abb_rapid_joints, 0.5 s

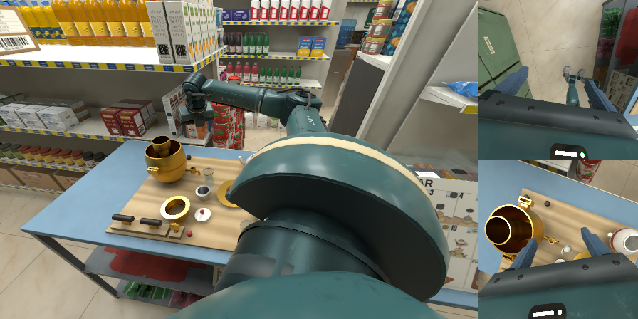R joints 71 78 -65 88 -113 79 48, 497 -557 1043, 33 -26 -91, -62 -78 0, 86. L joints -35 126 35 95 118 -83 24, 452 369 1133, 0 0 -100, 0 -100 0, 110. Torso joints 446. Base. Head -63 38. Camera 69 -77 1387, 36 -70 -62, -89 -46 0
T_ROB_R: MoveAbsJ [70.7,78.2,-65.1,88.2,-112.6,78.8,48.4], vmax, fine, tool0;
T_ROB_R: g_MoveTo 85.6;
T_ROB_L: MoveAbsJ [-34.5,125.8,34.9,94.8,118.4,-83.0,23.9], vmax, fine, tool0;
T_ROB_L: g_MoveTo 110.0;
Set_torso [446.0];
Set_base [0.0,0.0,0.0];
Set_head [-62.9,38.0];

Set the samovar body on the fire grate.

T_ROB_R: MoveAbsJ [76.7,58.4,-66.5,73.1,-119.9,77.3,42.3], vmax, fine, tool0;
T_ROB_L: MoveAbsJ [-34.5,125.7,34.8,94.9,118.4,-82.9,23.9], vmax, fine, tool0;
Set_head [-62.8,38.0];
